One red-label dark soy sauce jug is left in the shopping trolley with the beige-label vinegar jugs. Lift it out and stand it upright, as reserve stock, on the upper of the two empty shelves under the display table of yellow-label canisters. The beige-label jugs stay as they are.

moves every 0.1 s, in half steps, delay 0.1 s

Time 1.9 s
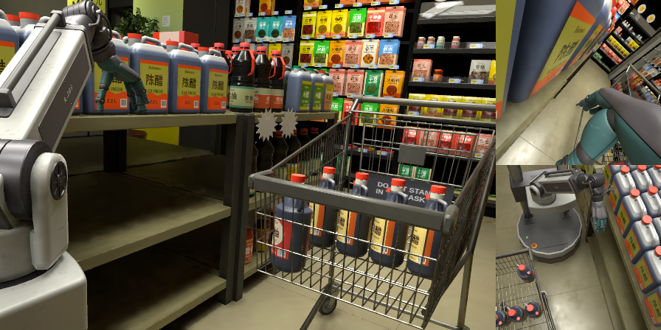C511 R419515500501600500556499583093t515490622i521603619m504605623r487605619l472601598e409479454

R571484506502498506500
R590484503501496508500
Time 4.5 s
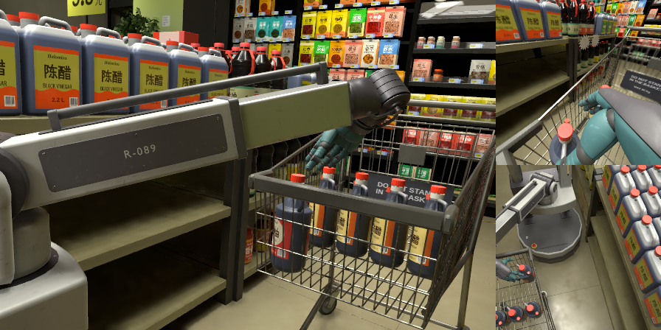C511 R544539457445583505517506598093t515490622i521603619m504605623r487605619l472601598e547504420

R519520493
R506508498
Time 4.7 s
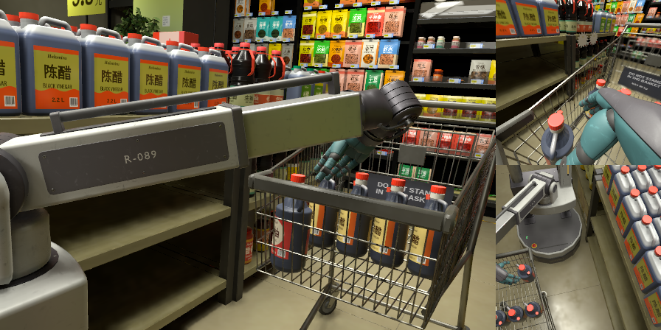C511 R547543456444583505517506598093t515490622i521603619m504605623r487605619l472601598e550507419

hold
hold
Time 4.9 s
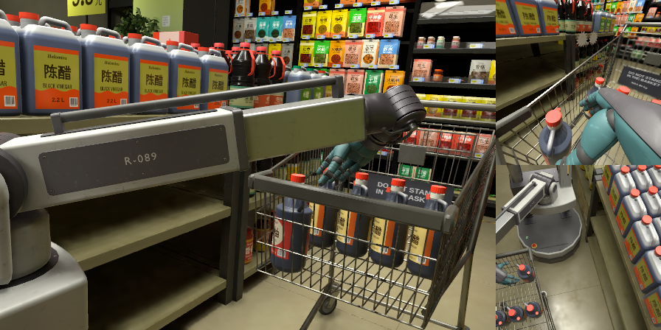C511 R547543456444583505517506598093t515490622i521603619m504605623r487605619l472601598e550507419

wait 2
R499498503
R500498504
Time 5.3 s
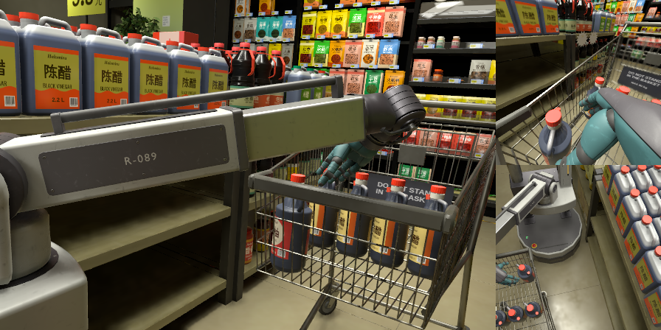C511 R547543456444583505517506598093t515490622i521603619m504605623r487605619l472601598e550507419

hold
hold
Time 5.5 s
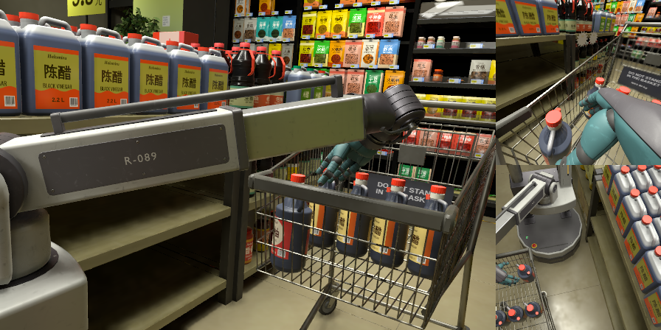C511 R547543456445583505517506598093t515490622i521603619m504605623r487605619l472601598e550507419

hold
R493520503
R484544504
